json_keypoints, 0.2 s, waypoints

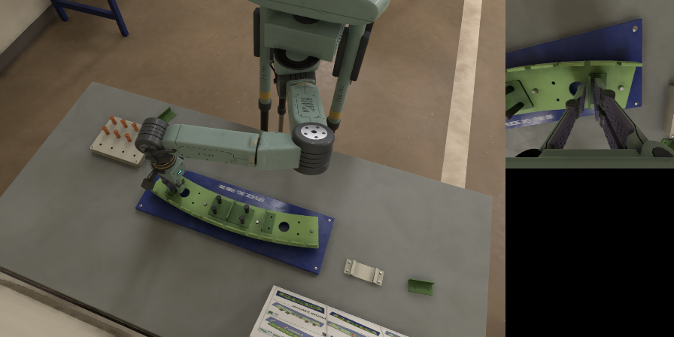R 640 -219 917, 0 0 -100, -22 -98 0, 13. Base. Camera 985 176 1823, -45 -20 -87, -36 93 -3
{"arm": {"points": [640.0, -219.5, 1036.7, 643.9, -203.0, 916.7, 636.8, -235.2, 916.6]}, "base": [0.0, 0.0, 0.000]}

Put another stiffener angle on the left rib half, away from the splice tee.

{"arm": {"points": [640.0, -219.5, 1036.9, 644.4, -200.4, 917.0, 636.2, -237.6, 916.8]}, "base": [-0.1, 0.0, 0.000]}
